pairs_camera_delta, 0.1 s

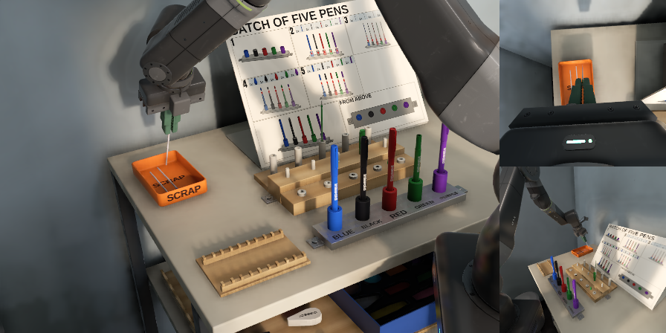R -154 -78 1095, -16 61 78, 88 -28 39, 3. Camera 550, -7 -88 -47

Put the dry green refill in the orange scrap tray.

position x=+9 y=+20 z=-8 rotation rx=-2.9 ry=+0.9 rz=-1.4 grip=+2
